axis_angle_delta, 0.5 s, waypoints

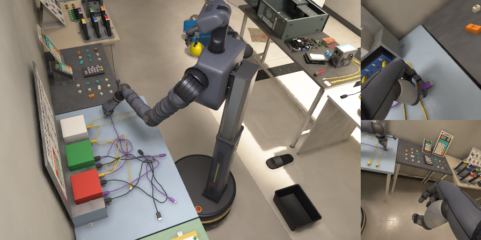R 366 -398 295, -9 18 -98, 90 43 0, 16, tips 15 25 125, 15 69 126, 7 43 74, -10 40 66, -22 39 60. L 618 174 15, 6 -4 -100, -63 -78 -1, 1, tips 15 -36 124, 15 -61 126, 6 -44 70, -10 -40 62, -21 -40 56. Base. Camera -358 1142 1423, 30 -60 -74, -87 -49 5

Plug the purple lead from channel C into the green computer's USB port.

right position: 0.0 0.0 0.0; rotation: 0.53 0.84 -0.05 0.3; gripper: 1.5; thumb: -0.1 0.1 -0.1; index: 0.0 0.0 0.0; middle: 0.0 0.0 0.0; ring: 0.0 -0.1 -0.1; little: 0.0 0.0 -0.1
left position: 0.0 0.0 2.6; rotation: -0.28 0.96 0.00 0.7; gripper: 0.0; thumb: 0.4 -3.2 -1.6; index: 0.7 3.3 -1.7; middle: 0.0 0.0 -0.5; ring: 0.0 -0.1 -0.4; little: 0.0 -0.1 -0.3
base: 0.0 0.0 0.0
